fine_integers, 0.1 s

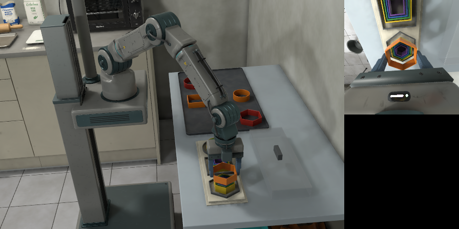R 427 -494 78, -1 0 -100, 100 0 -1, 75. Base. Camera 255 -1524 949, 1 85 -52, 100 -5 -6
42670,-49449,7818,-22223,-22149,79,7538,0,0,0

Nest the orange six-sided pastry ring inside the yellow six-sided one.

42674,-49459,7204,-22230,-22150,88,7251,-4,-1,-2
